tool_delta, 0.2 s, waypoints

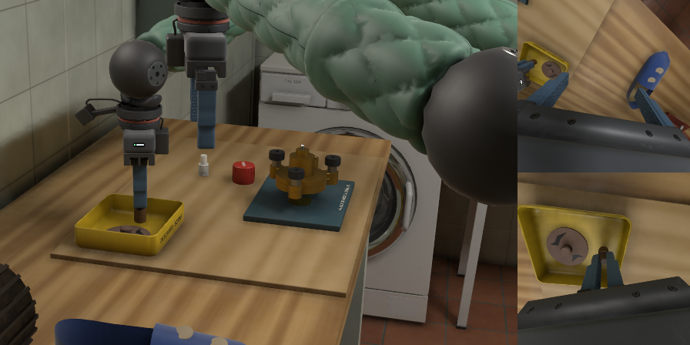R -170 499 1280, 0 100 0, -12 0 99, 11. L -60 305 1046, 0 100 0, 14 0 -99, 110. Camera 553, 1 33 94, 100 -4 0

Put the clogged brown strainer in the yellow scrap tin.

R501500501500500500519 L500500500
